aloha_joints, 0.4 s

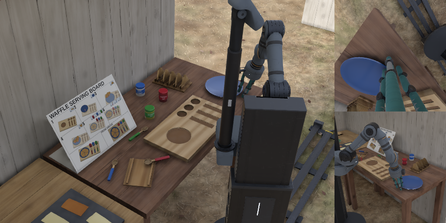R joints 25 -30 39 114 29 25 -3, 587 29 23, 14 22 -97, -50 -83 -26, 35. Torso joints 741. Base. Camera -1510 322 1468, 79 5 -61, 7 -100 0
[0.432, -0.516, 0.678, 1.992, 0.502, 0.433, -0.045, 0.27, 0.741, 0.000, 0.000, 0.000]

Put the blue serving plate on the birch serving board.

[0.625, -0.592, 0.632, 2.115, 0.635, 0.400, -0.282, 0.27, 0.741, 0.000, 0.000, 0.000]
